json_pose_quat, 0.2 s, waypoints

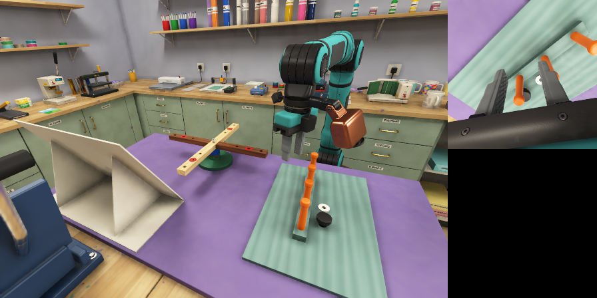R 769 -21 152, 0 0 -100, -94 34 0, 41. Camera 1284 119 440, -72 -51 -47, -56 83 -5
{"arm": {"position": [0.769, -0.021, 0.152], "rotation": [0.003, 0.575, -0.818, 0.001], "gripper": 0.041}}

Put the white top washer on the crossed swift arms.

{"arm": {"position": [0.775, 0.040, 0.149], "rotation": [-0.002, 0.658, -0.753, -0.002]}}
